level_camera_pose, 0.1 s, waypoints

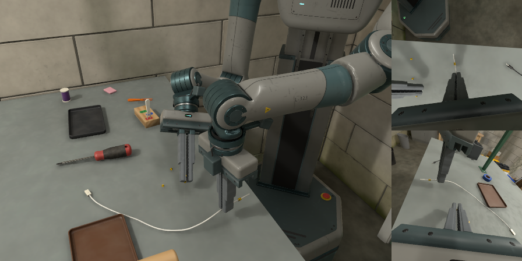R -17 540 590, 2 60 -80, -97 -20 -16, 6. L 73 536 498, 6 100 4, 56 0 -83, 3. Camera 583, 1 56 83, 100 -1 0
R496635397502560420403480484006 L518634375506600504556500417003

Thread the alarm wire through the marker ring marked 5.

R503633397498560420415457470006 L518634375506600504556500417005
